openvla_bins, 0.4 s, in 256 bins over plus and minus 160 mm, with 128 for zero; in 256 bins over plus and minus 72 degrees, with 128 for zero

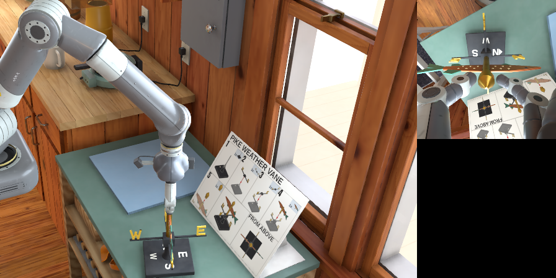R -113 181 1554, -7 84 54, -6 -54 84, 34, tips 0 -30 176, 30 124 157, 0 28 178, -30 125 157. Base. Camera 1979, 7 -84 -54

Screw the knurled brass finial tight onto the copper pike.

128 128 128 133 61 85 50 128 131 128 128 128 128 128 126 128 128 128 128 128 128 128
